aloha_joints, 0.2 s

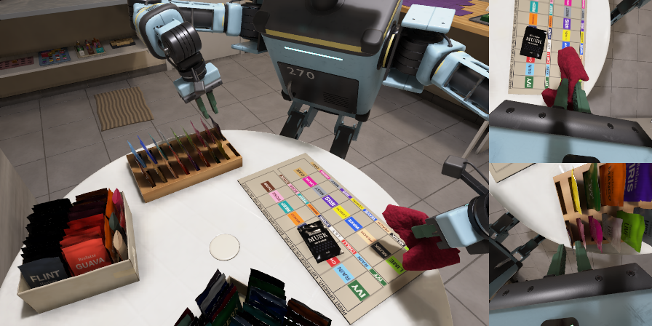R joints 138 50 -94 116 114 -90 5, 425 -192 125, -23 12 -96, 84 -47 -26, 19. L joints 121 53 -73 67 111 -111 -106, 552 376 128, -31 -39 -87, -79 61 1, 11. Torso joints 254. Base. Camera 991 267 570, -64 -39 -66, -52 85 0
[2.104, 0.917, -1.267, 1.177, 1.931, -1.943, -1.847, 0.10, 2.406, 0.868, -1.645, 2.030, 1.989, -1.567, 0.094, 0.17, 0.254, 0.000, 0.000, 0.000]

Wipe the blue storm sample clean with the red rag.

[2.104, 0.917, -1.267, 1.177, 1.931, -1.943, -1.849, 0.07, 2.399, 0.871, -1.648, 2.038, 1.981, -1.560, 0.098, 0.17, 0.255, 0.000, 0.000, 0.000]
